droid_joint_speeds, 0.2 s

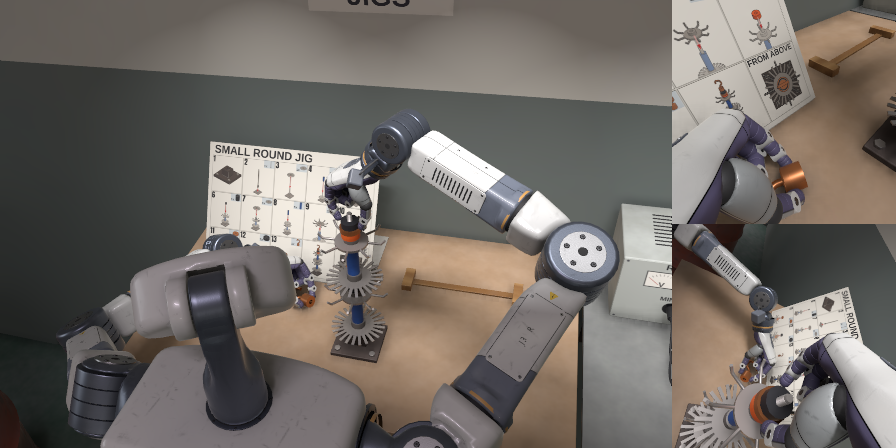R joints 111 29 -84 92 112 -69 -5, 516 2 337, 0 -1 -100, 33 94 -1, 24, tips 15 20 124, 15 74 126, 7 43 74, -10 40 65, -21 39 59. L joints 48 43 -51 83 92 -53 5, 599 152 19, -24 -52 -82, -90 43 -1, 12, tips 15 -28 124, 16 -64 126, 7 -44 65, -10 -40 58, -21 -41 52. Torso joints 631. Base. Camera -361 -301 1075, 73 27 -63, 29 -95 -8

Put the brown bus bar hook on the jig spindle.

[-0.38, -0.44, 0.41, -0.92, 0.79, -0.94, -2.33, 0.75, 0.000, 0.000, 0.000, 0.000, 0.000, 0.000, 0.000, 0.000, 0.000, 0.000, 0.000, 0.000, 0.000, 0.000, 0.000, -0.01, 0.01, 0.00, 0.01, 0.00, 0.01, -0.01, 1.00, 0.000, 0.000, 0.000, 0.000, 0.000, 0.000, 0.000, 0.000, 0.000, 0.000, 0.000, 0.000, 0.000, 0.000, 0.000, 0.004, 0.000, 0.000, 0.00]
